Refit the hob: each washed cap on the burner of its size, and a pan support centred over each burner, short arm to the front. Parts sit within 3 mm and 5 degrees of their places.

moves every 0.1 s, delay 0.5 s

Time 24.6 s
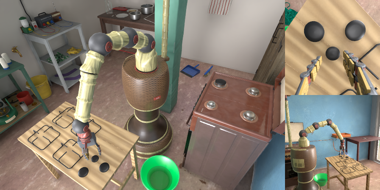C541 R415742393500600500403500478060e448589448

hold
R500499501500500500482
hold
hold
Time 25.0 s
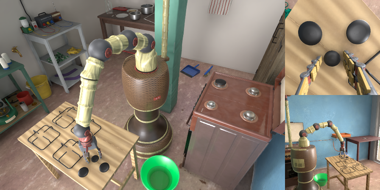C541 R414748392500600500403500478060e447594446

hold
hold
hold
hold
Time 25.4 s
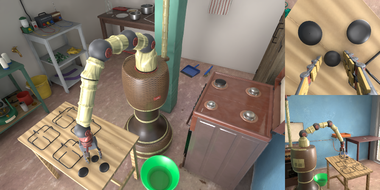C541 R414748392500600499403500478060e447594446

hold
hold
hold
R500490501
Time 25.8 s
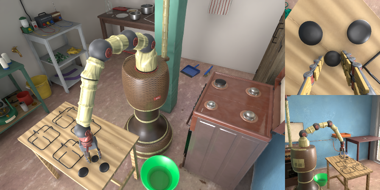C541 R414748392500600499403500478047e447594446

R500480501499500500500
R501469501498499500500
R502466503498499499500
R504471503498499499500
R505480502498499499500
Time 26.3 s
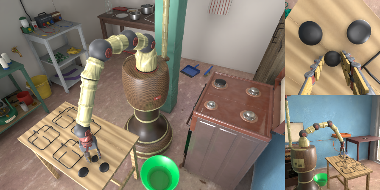C541 R414748392500600499403500478046e447594446

R504490501
hold
hold
hold
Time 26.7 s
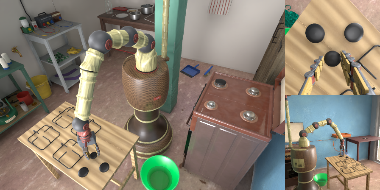C541 R415737392500600497403499477046e448585449

hold
hold
R501498502
R501497502
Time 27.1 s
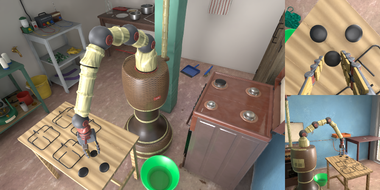C541 R416733392501600495403500476046e449581451

R500497502
hold
hold
hold
R512492505497499499500
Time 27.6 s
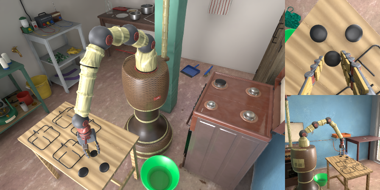C541 R416733392501600495403500476046e449581451

R526486509494497499500
R540482513491495498500
R548482515490494496500
R549484515489494495500
R547485515489493495500
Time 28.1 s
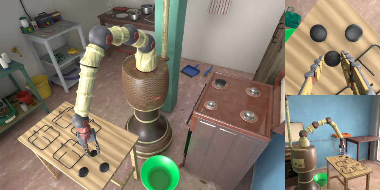C541 R416733392501600495403500476046e449580451

R546486515489493495500
R547485515489492494500
R549484515489492494500
R552483516488491493500
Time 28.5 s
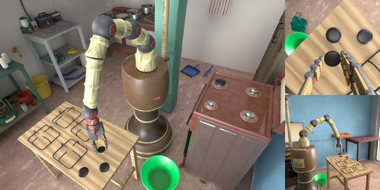C541 R431727397504599484405499470046e455569456

R555483517488490492500
R556483517488489492500e518497524
R556483516488488491500
R556483516489488491500
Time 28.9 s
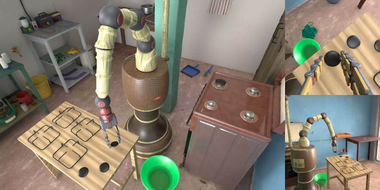C541 R450722402512595470408499461046e464562465

R556482517490487491500
R556482518492487493500
R556482518495486494500
R556482518497486496500
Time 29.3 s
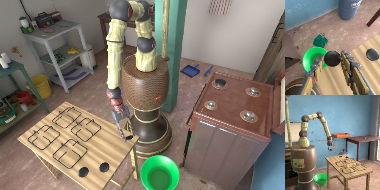C541 R475715410526586456415499447046e475559480

R555482518499486498500
R555483518501485500500
R555483519502484502500
R554483520504485505500
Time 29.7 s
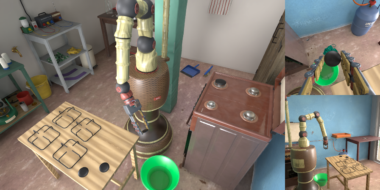C541 R495709416541577451424499435046e481558485

R553483521505485508500
R553482522505484510500
R553484523505484511500
R552487524505485511500
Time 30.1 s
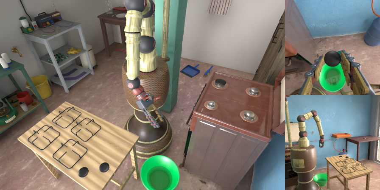C541 R521702424551576461440499420046e494551490

R551489525505485512500
R550491527504484513500
R548492527503485513500
R546493527503486512500
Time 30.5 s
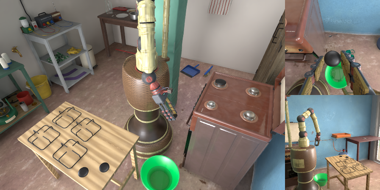C541 R541697431548584475456499410046e504544493

R545492527502486512500
R546492528501486512500
R546492528501487512500
R542494527500488511500
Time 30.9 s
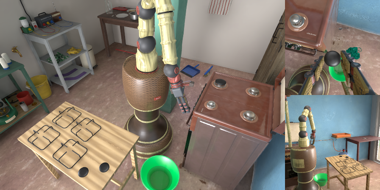C541 R563692442535593490477499403046e519535494

R536496523500490510500
R525501516500493507500
R515504509500495505500
R505504504
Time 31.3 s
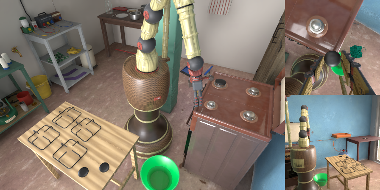C541 R583690453518598498497499400046e535532496

R501500502
hold
hold
R499498500
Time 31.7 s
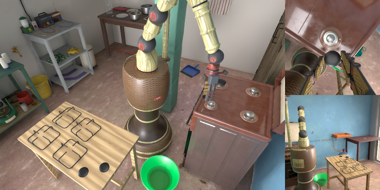C541 R599689463502600500512499401046e548535501

hold
R498499499
R497499499
hold
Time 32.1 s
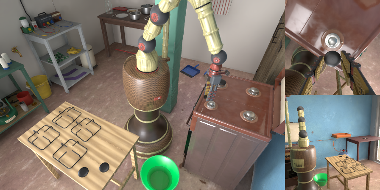C541 R601691464500600500514500401046e550536501

hold
R500499501
R507504502
R515510502
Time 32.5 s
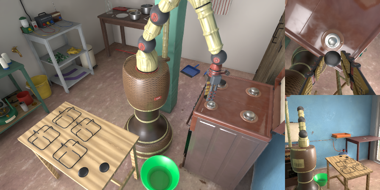C541 R601691464500600500514500401046e550536501

R521516503
R524519504499500499500
R516520504
R507518502
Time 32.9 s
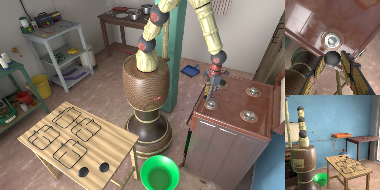C541 R601691464501600500514500401046e550536500

R501512500
R499507500
R498503500
R498500501
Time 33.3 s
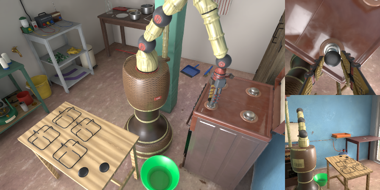C541 R610699465500600499514499401046e559542498

hold
hold
hold
hold
